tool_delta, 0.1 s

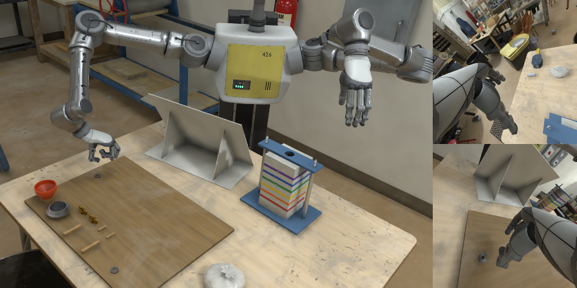R -364 865 1251, 1 100 0, 96 -1 29, 20, tips 16 25 122, 17 76 123, 7 47 80, -11 44 72. L 381 489 999, 0 100 0, -2 0 100, 104, tips 9 10 133, 25 -112 135, 6 -113 135, -11 -113 131. Base. Camera 953, 3 52 85, 100 -6 0

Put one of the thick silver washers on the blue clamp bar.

R514470534501500501501t500500500i500501500m500500500r500500500 L500500500500500500500 B500500500
